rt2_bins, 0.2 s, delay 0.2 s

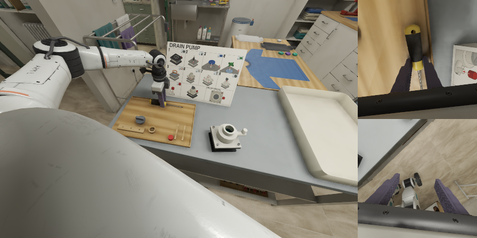R 321 -320 266, 0 0 -100, -50 -86 0, 88. L 512 384 25, 0 0 -100, 93 35 0, 27. Base. Head 32 52. Camera 133 39 525, 52 32 -79, 53 -85 0

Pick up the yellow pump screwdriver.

0 128 128 128 128 128 128 139 128 128 130 128 128 128 221 128 128 128 128 128
